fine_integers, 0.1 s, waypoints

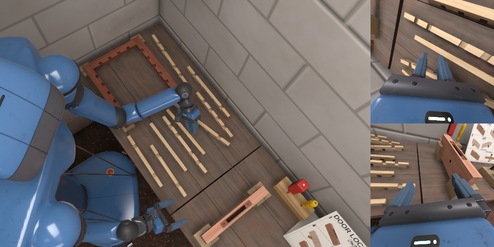R 425 -178 145, 90 23 -36, 37 -84 39, 94. L 544 192 77, 19 -53 -83, -63 58 -52, 28. Base. Camera 330 -267 1482, 12 33 -94, 99 -12 9
42516,-17834,14504,23731,8367,17109,9400,54437,19199,7735,10931,-27792,9164,2778,0,0,0

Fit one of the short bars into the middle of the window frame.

42502,-17836,14505,23651,8401,17127,9400,55595,19889,7796,12489,-26725,9277,2778,-40,-10,-6
